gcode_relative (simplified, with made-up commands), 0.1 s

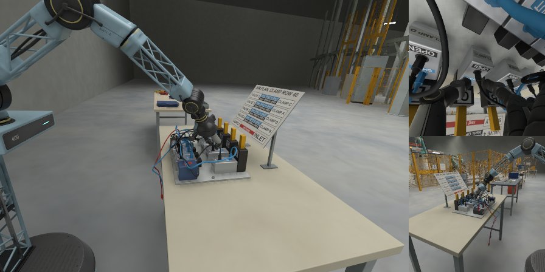R 951 10 964, 46 33 -83, -45 89 10, 24, tips 0 -24 176, 30 123 158, 0 23 178, -30 118 162. Base. Camera 681 -839 1309, 24 92 -32, 97 -23 5

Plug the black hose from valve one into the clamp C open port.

G91 G1 X-5.3 Y-5.8 Z15.7 A-0.2 B0.1 C0.2 S27.8
M100 (middle) 0.0 -1.4 -0.4
M100 (ring) 0.0 1.3 -1.9
